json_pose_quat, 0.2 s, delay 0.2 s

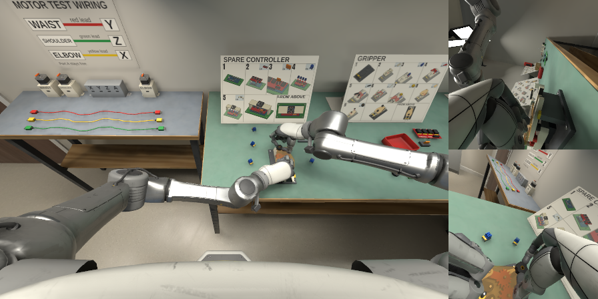R 566 -229 915, 1 2 -100, 70 72 2, 8, tips 17 33 122, 18 69 123, 7 47 69, -11 45 62. L 483 -224 918, 74 -32 -59, 0 88 -48, 0, tips 23 -48 87, 19 -51 134, 7 -47 80, -11 -43 71. Base. Head 0 55. Camera 126 -2 1531, 57 0 -82, 0 -100 0
{"right": {"position": [0.566, -0.229, 0.915], "rotation": [0.000, -0.377, -0.926, -0.013], "gripper": 0.008, "thumb": [0.017, 0.033, 0.122], "index": [0.018, 0.069, 0.123], "middle": [0.007, 0.047, 0.069], "ring": [-0.011, 0.045, 0.062]}, "left": {"position": [0.483, -0.224, 0.918], "rotation": [0.393, -0.101, 0.886, -0.225], "gripper": 0.000, "thumb": [0.023, -0.048, 0.087], "index": [0.019, -0.051, 0.134], "middle": [0.007, -0.047, 0.080], "ring": [-0.011, -0.043, 0.071]}, "base": [0.000, 0.000, 0.000], "head": [0.001, 0.959]}

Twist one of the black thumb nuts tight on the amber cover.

{"right": {"position": [0.565, -0.229, 0.914], "rotation": [-0.015, -0.723, -0.690, -0.014], "gripper": 0.000, "thumb": [0.017, 0.040, 0.120], "index": [0.019, 0.063, 0.120], "middle": [0.007, 0.048, 0.068], "ring": [-0.011, 0.046, 0.060]}, "left": {"position": [0.484, -0.224, 0.911], "rotation": [0.390, -0.101, 0.888, -0.220], "thumb": [0.023, -0.047, 0.087], "index": [0.020, -0.043, 0.131]}, "head": [0.003, 0.959]}
